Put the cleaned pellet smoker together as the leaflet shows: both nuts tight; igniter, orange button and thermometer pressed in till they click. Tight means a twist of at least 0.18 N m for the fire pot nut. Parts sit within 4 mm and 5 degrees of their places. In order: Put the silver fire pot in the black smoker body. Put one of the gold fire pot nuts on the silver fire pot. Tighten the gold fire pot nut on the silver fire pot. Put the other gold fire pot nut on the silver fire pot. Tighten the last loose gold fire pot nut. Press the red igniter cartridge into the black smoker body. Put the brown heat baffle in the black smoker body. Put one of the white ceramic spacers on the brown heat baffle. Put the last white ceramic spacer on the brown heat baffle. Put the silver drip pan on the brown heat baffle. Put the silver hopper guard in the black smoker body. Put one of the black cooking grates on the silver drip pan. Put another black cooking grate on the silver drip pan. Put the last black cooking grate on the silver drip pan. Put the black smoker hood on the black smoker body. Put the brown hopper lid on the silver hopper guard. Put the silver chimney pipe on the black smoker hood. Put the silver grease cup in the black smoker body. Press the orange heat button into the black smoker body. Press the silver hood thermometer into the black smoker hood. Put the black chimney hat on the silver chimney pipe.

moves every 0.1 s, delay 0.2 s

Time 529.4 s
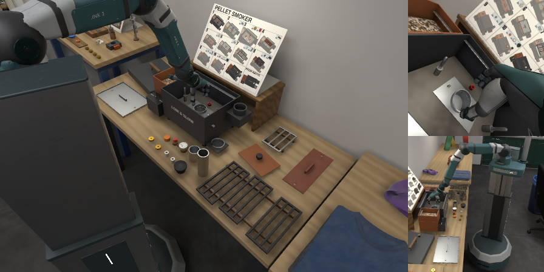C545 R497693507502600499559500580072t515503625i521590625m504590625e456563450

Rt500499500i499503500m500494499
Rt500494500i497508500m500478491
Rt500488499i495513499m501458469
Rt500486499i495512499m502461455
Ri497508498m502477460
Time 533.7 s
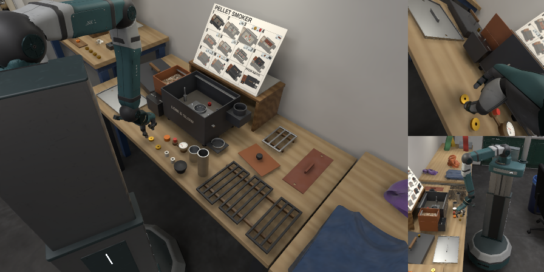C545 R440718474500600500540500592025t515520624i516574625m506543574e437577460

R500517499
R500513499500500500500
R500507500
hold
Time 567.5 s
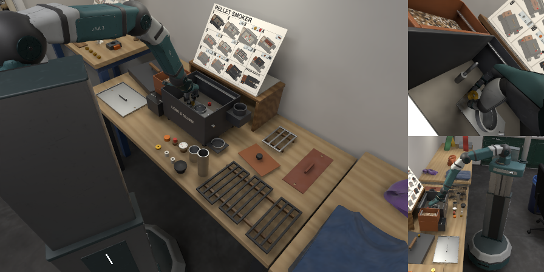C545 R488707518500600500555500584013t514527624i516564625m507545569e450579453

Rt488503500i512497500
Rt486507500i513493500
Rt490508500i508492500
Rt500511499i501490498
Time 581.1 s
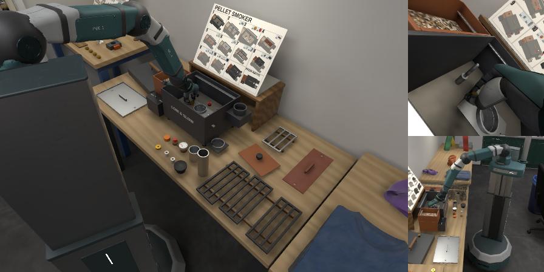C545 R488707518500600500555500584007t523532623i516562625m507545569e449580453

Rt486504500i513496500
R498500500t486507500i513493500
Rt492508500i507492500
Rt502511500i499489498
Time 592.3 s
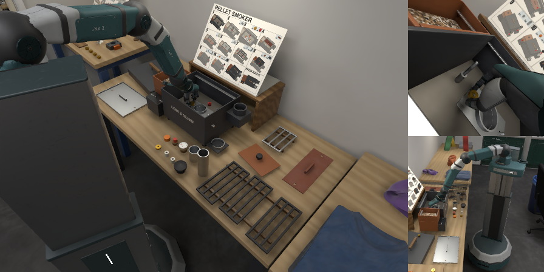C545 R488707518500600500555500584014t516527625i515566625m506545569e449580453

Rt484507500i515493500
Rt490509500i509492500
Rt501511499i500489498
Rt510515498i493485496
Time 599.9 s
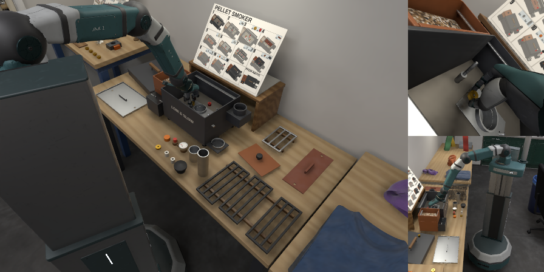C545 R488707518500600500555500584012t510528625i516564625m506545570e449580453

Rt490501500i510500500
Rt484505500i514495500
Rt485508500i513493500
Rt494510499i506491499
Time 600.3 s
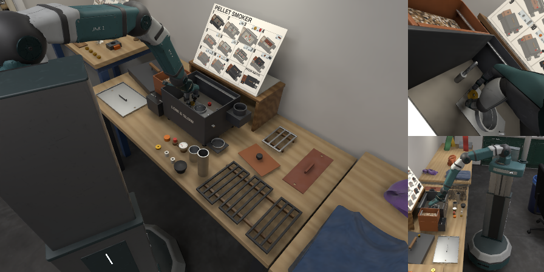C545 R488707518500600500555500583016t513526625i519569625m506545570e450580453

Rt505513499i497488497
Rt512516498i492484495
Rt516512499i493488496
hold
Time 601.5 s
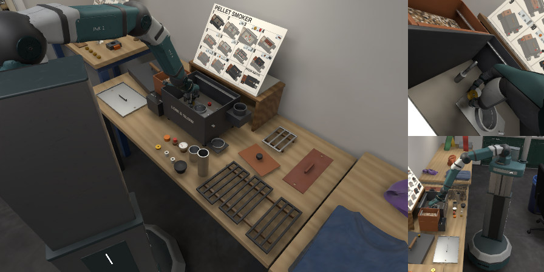C545 R488707518500600500555500584008t507531625i519561625m506545570e450580453

Rt509498500i498505500
Rt508496500i498507500
Rt501498500i500504500
Rt493499500i507501500
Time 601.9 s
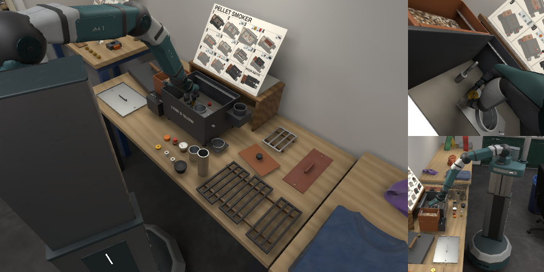C545 R488707518500600500555500584013t515527625i516566625m506545570e450580453

Rt486503500i513497500
Rt484507500i514493500
Rt490509500i509492500
R500501500t500512499i500489498
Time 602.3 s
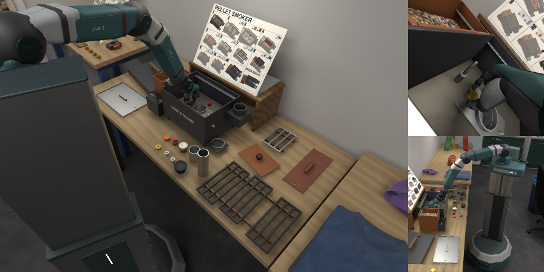C545 R488707518500600500555500583015t509526625i522568625m506545570e450580453

Rt510516498i494485496
Rt514517497i492484494
Rt515511499i494490497
Rt515511498i494490496
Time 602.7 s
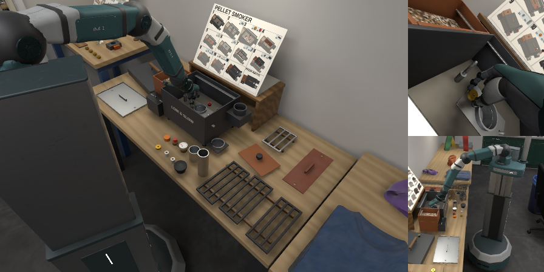C545 R488707517500600500555500583001t501535625i528557624m506545570e450580453

Rt515512498i494490496
Rt515513496i494489495
Rt515515495i494489494
Ri494488494
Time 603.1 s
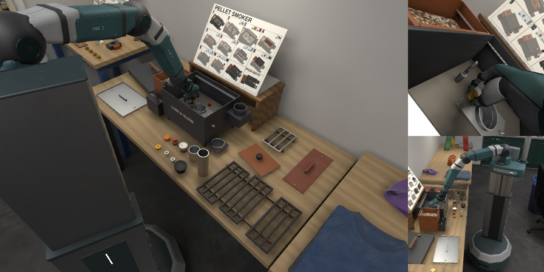C545 R488707518500600500555500584004t504532625i526558625m506545570e450580453

Rt514517494i495487494
Ri496486495
Rt514518494
Rt510499500i498504500
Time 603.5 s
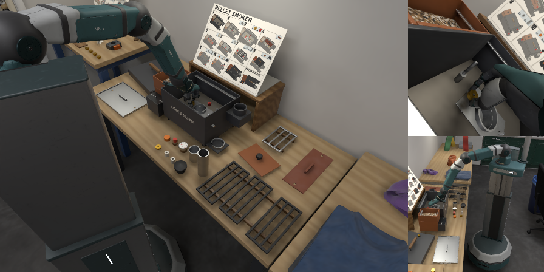C545 R488707518500600500555500584008t507530624i518561625m506545570e450580453

Rt510496500i499507500
Rt508496500
Rt498498500i504503500
Rt489502500i511499500
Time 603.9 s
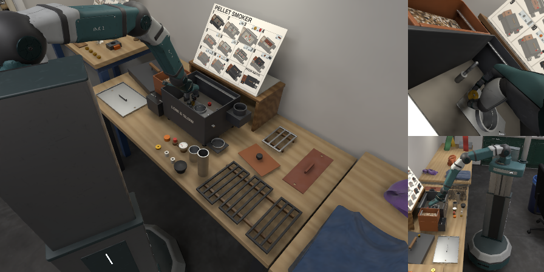C545 R488707518500600500555500584014t515527624i515566625m506545570e449580453

Rt484506500i515494500
Rt487508500i512492500
Rt496510500i504491499
Rt506514499i495487497
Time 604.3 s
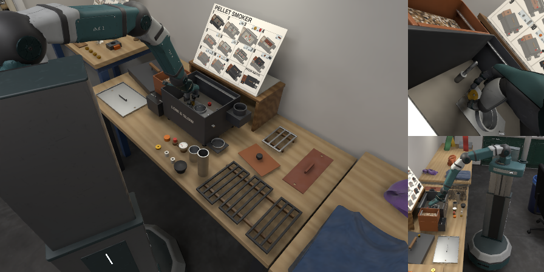C545 R488707518500600500555500583012t504529625i528565625m506545570e450580453

Rt512517498i491484495
Rt515512499i494489497
Ri494490497
Rt515512498i495490496
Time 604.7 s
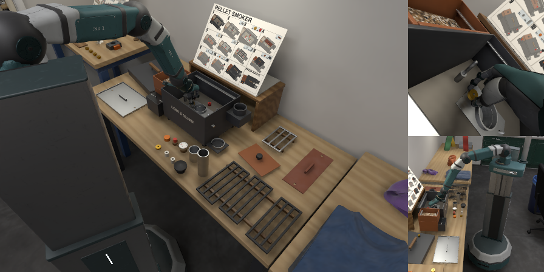C545 R488707517500600500555500583002t502534625i528557624m506545570e450580453

Rt514513497i494490495
Rt514514495i494489494
Rt515515495i494489495
Rt515517495i495488495
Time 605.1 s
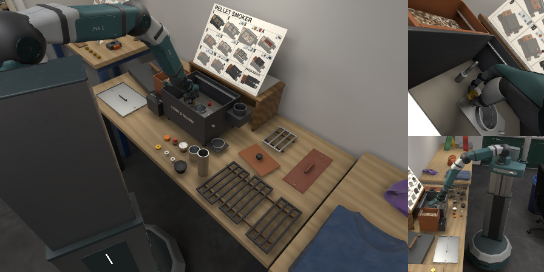C545 R488707518500600500555500584005t505532625i525559625m506545570e449580453

Rt514518494i496487495
hold
Rt510499500i496503500
Rt510497500i497506500
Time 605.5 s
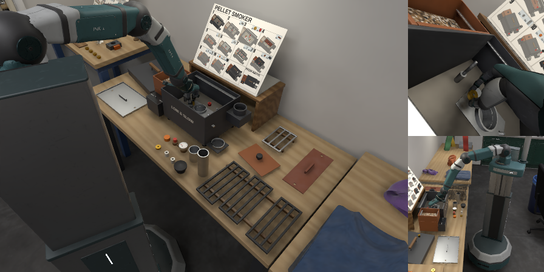C545 R488707518500600500555500584008t507531625i519561625m506545570e450580453

Rt509496500i498507500
Rt502498500i502504500
Rt491500500i508501500
Rt485504500i513496500
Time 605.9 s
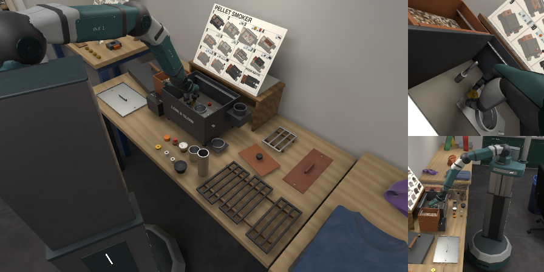C545 R488707518500600500555500584015t516527625i515568625m506545570e450580453

Rt484507500i514493500
Rt492509500i508491500
Rt503512499i499488498
Rt511516498i492484496
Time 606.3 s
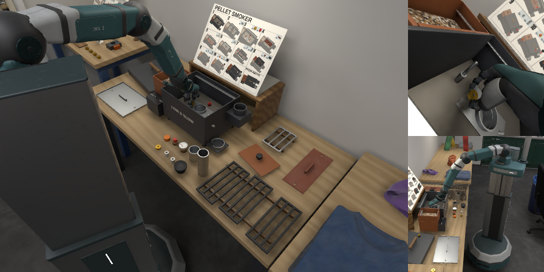C545 R488707518500600500555500583012t503529625i528565625m506545570e450580453

Rt514517497i492485494
Rt515511499i494490496
Rt515511498
Rt515512497i494490495
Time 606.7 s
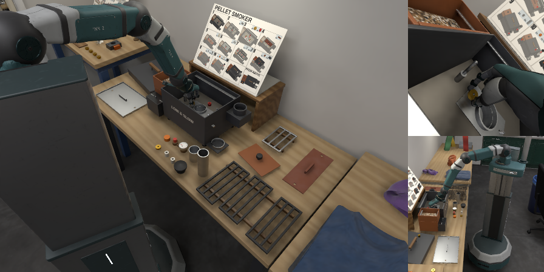C545 R488707517500600500555500583001t501535625i528557625m506545570e450580453

Rt515513496i494490495
Rt514514495i493489494
Rt515516495i494488495
Ri495487495
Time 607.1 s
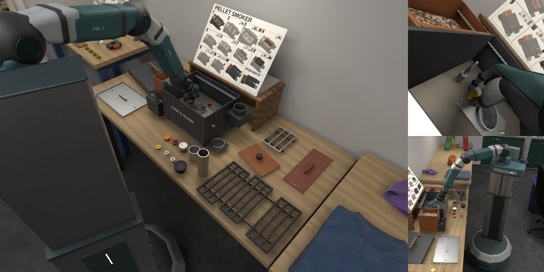C545 R488707518500600500555500584005t505532625i524559625m506545570e449580453

Rt514518494
hold
Rt510498500i497505500
Rt509495500i497507500
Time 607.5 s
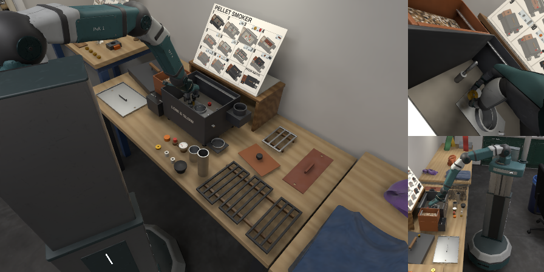C545 R488707518500600500555500584008t507530624i518562625m506545570e450580453

Rt507496500i499507500
Rt497499500i506503500
Rt488503500i512498500
Rt484507500i514494500
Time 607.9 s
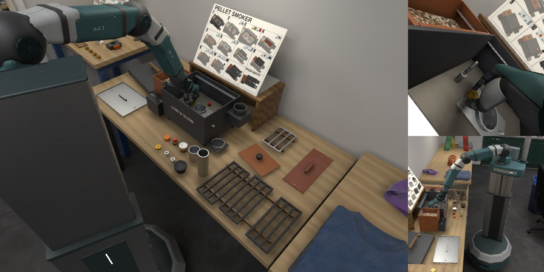C545 R488707518500600500555500584015t515526624i515567625m506545570e450580453

Rt488508500i510492500
Rt498511500i502490499
Rt508514499i495486497
Rt513517498i492484495
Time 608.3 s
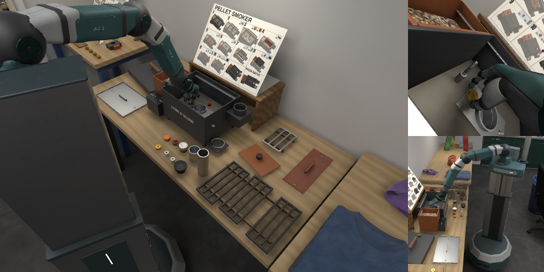C545 R488707518500600500555500583009t501531625i530563625m506545570e450580453

Rt515512499i494489496
hold
Rt515512497i494490495
Rt515513496
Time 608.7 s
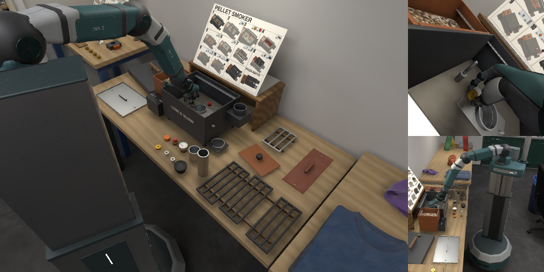C545 R488707517500600500555500584002t502534625i527557625m506545570e450580453

Rt515514495i493489494
Rt515515495
Rt514517495i494487495
Rt514517494
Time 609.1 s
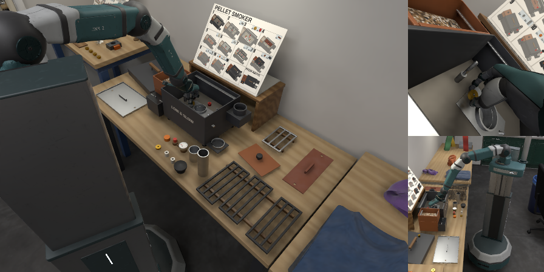C545 R488707518500600500555500584006t506531625i522560625m506545570e450580453

hold
Rt510499500i498503500
Rt509496500i498506500
Ri498507500
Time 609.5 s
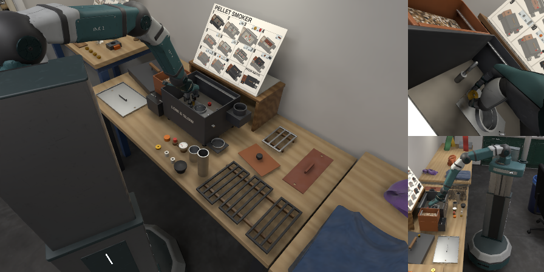C545 R488707518500600500555500584009t508529624i516562625m506545570e449580453

Rt500498500i503504500
Rt490501500i510500500
Rt485505500i515495500
Rt485508500i513493500
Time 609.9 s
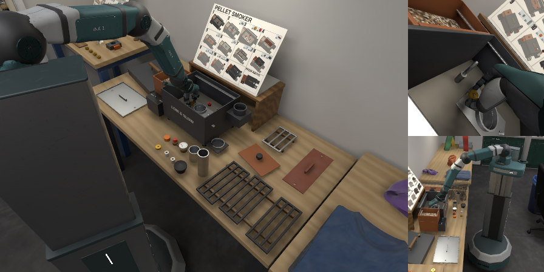C545 R488707518500600500555500584016t514526624i517569625m506545570e450580453

Rt494510500i506491499
Rt504513500i497488498
Rt512516498i492484495
Rt516512499i493488497
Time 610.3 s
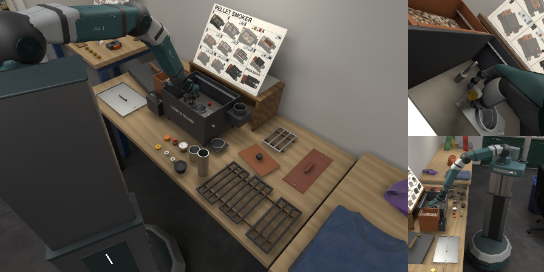C545 R488707518500600500555500583005t499533625i531560625m506545570e450580453

Ri494490496
Rt515511498
Rt514513497i494490495
Rt514514496i494489495
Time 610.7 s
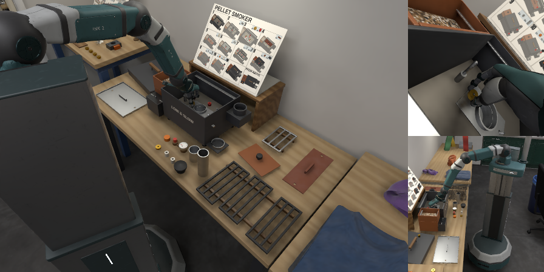C545 R488707517500600500555500584003t503533626i527557625m506545570e450580453

Rt515515495i494489495
Rt515516494i495487494
Rt514517494i495487495
Rt514518494
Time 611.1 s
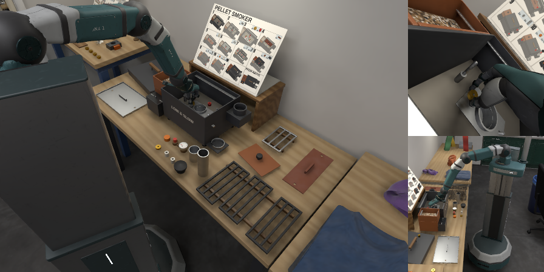C545 R488707518500600500555500584007t506531625i522560625m506545570e450580453

Rt509499500i496503500
Rt510497500i498505500
Rt509496500i498507500
Rt503498500i501504500
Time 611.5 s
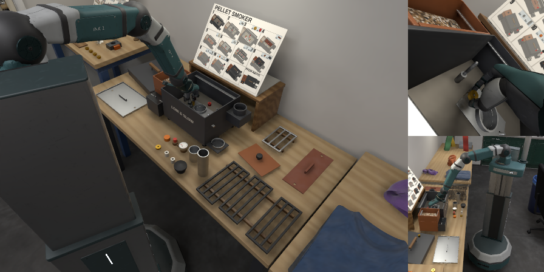C545 R488707518500600500555500584011t509528624i516564625m506545570e449580453

Rt492499500i507501500
Rt486503500i513497500
Rt484507500i514493500
Rt490509500i509492500
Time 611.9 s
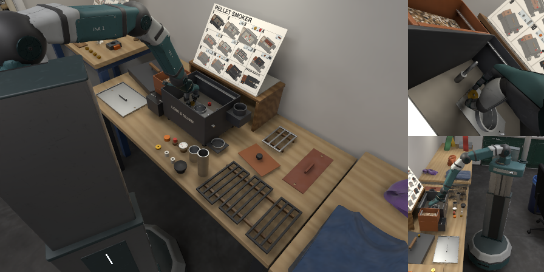C545 R488707518500600500555500583016t512526625i519568625m506545570e450580453

Rt500512500i500490499
Rt510515499i494486496
Rt513517498i492484495
Rt515511499i494489496
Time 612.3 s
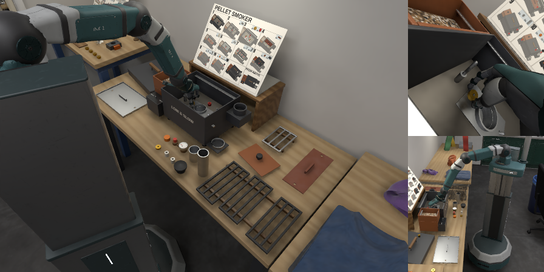C545 R488707518500600500555500583005t499533625i530560625m506545570e450580453

Rt515511498
Rt515512497i494490495
Rt515513496
Rt515515495i494488494
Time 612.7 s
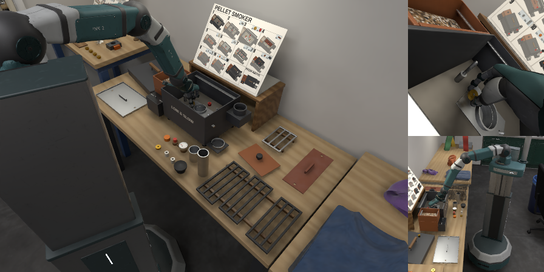C545 R488707517500600500555500584004t504533625i527558625m506545570e450580453

Ri494488495
Rt514517495
Rt514517495i496486495
hold
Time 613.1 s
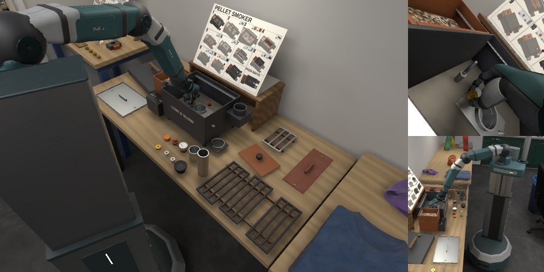C545 R488707518500600500555500584007t506531625i522561625m506545570e450580453

Rt510498500i497504500
Rt510496500i498507500
Rt508496500
Rt499499500i504503500
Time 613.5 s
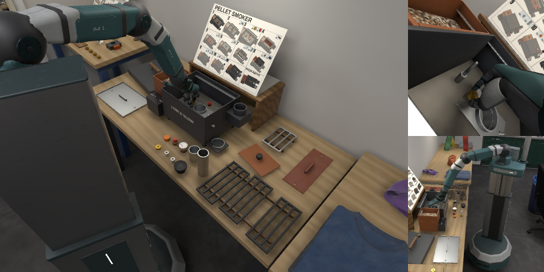C545 R488707518500600500555500584011t509528625i516564625m506545570e449580453

Rt489502500i511499500
Rt484506500i514495500
Rt487508500i512493500
Rt496510500i504491499
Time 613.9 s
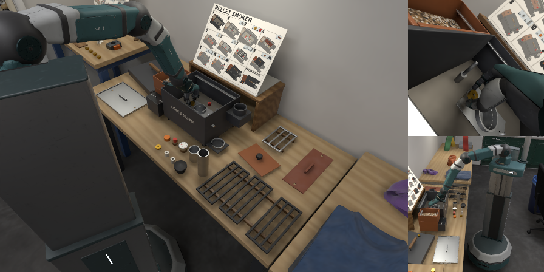C545 R488707518500600500555500583015t509527625i523567625m506545570e450580453

Rt506514499i496487497
R500501500t513517498i492484495
Rt515512499i493489497
Ri494490496
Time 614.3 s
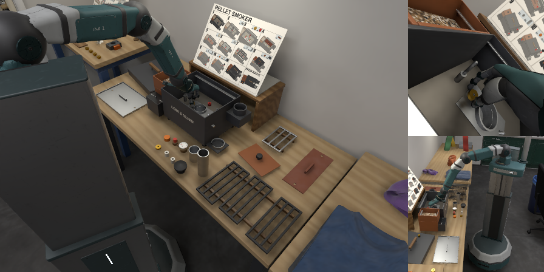C545 R488707517500600500555500583002t501534625i529557624m506545570e450580453

Rt514511498
hold
Rt514513497i495489495
Rt514514496
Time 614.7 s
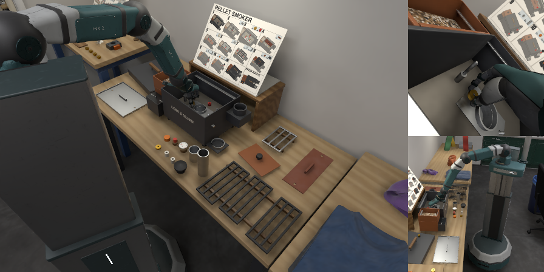C545 R488707518500600500555500584004t503533626i526558625m506545570e450580453

Ri495489495
hold
Rt513515496
Rt503499500i499503500
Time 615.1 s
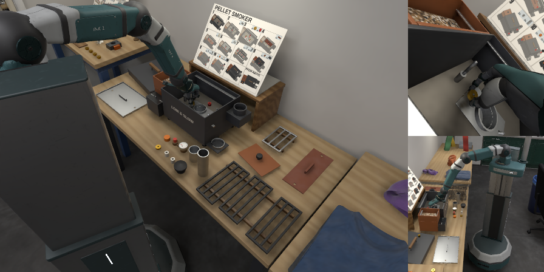C545 R488707518500600500555500584006t505532625i523560625m506545570e450580453

Rt502497500i501506500
Rt501495500i501506500
Rt499497500i503504500
Rt496500500i505500500
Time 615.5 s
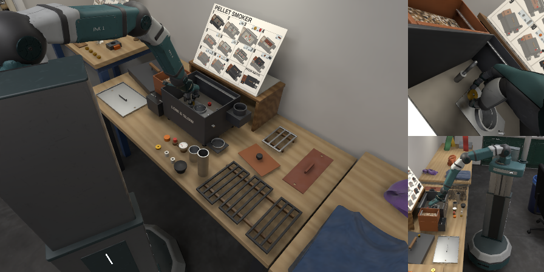C545 R488707517500600500555500584010t506530625i522564625m506545570e450580453

Rt493503500i507496500
Rt493505500i507495500
Rt497507500i503494500
Rt505511500i497490498
